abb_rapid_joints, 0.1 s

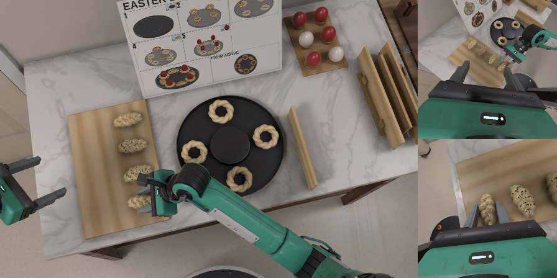R joints 7 8 -30 107 -144 76 -37, 488 22 32, 22 62 -75, 94 -34 0, 40. L joints 97 60 -108 114 -67 35 -35, 564 165 277, 22 -70 -68, -96 -29 0, 81. Torso joints 718. Base. Camera 227 -62 1149, 29 -13 -95, -43 -90 -1
T_ROB_R: MoveAbsJ [7.3,8.3,-29.6,107.3,-143.7,75.6,-36.6], vmax, fine, tool0;
T_ROB_R: g_MoveTo 39.6;
T_ROB_L: MoveAbsJ [97.0,60.4,-107.9,114.1,-66.5,34.8,-35.0], vmax, fine, tool0;
T_ROB_L: g_MoveTo 81.5;
Set_torso [718.2];
Set_base [0.0,0.0,0.0];

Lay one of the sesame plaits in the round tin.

T_ROB_R: MoveAbsJ [7.3,8.3,-29.6,107.3,-143.7,75.7,-36.5], vmax, fine, tool0;
T_ROB_R: g_MoveTo 34.1;
Set_base [0.1,0.0,0.0];
